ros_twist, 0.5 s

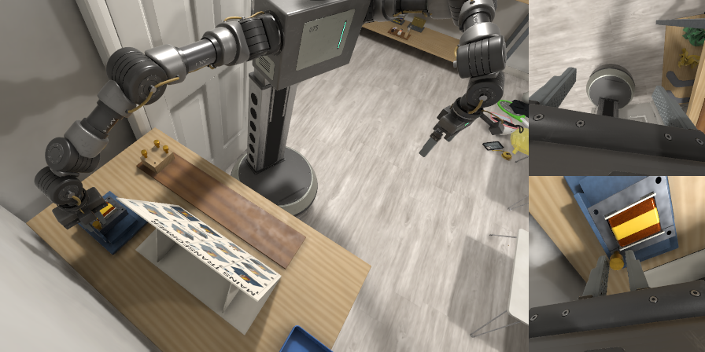R 237 -877 97, 0 0 -100, -17 98 0, 26. L 611 70 279, 0 0 -100, 0 -100 0, 110. Base. Camera 785 -710 901, -45 36 -82, 54 84 7

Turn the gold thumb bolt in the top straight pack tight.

right_twist: {linear: {x: 0.001, y: 0.000, z: 0.000}, angular: {x: 0.00, y: 0.01, z: 2.22}}
right_gripper: {position: 0.026}
left_twist: {linear: {x: 0.000, y: 0.000, z: 0.000}, angular: {x: 0.00, y: 0.00, z: 0.00}}
left_gripper: {position: 0.110}
cmd_vel: {linear: {x: 0.000, y: 0.000}, angular: {z: 0.000}}
